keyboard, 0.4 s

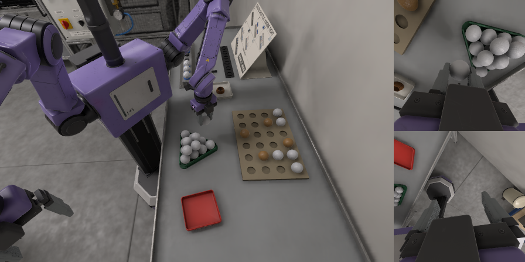R -340 399 67, 0 100 0, -67 0 -75, 94. L -6 619 531, 1 100 0, -84 1 -55, 41. Base. Camera 1623, -5 80 60, 100 7 0

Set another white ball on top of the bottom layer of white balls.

L> a58 f4 s20 e1 x10
